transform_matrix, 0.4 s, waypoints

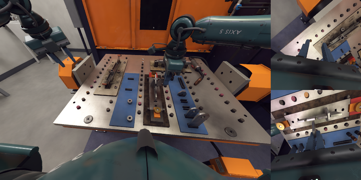R 446 -105 113, 0 0 -100, 100 -1 0, 6. L 457 341 187, 27 0 -96, 63 -76 18, 38. Base. Head 5 45. Camera 110 7 381, 70 6 -71, 9 -100 0
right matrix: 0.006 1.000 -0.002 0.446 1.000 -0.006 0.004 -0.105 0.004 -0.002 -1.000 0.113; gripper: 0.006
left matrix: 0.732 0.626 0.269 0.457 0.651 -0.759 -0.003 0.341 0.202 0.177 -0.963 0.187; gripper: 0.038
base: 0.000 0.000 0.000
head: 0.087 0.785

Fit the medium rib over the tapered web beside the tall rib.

right matrix: 0.014 1.000 0.002 0.458 1.000 -0.014 0.000 -0.082 0.000 0.002 -1.000 0.113; gripper: 0.000
left matrix: 0.733 0.626 0.267 0.456 0.650 -0.760 -0.004 0.341 0.200 0.177 -0.964 0.186
head: 0.085 0.784
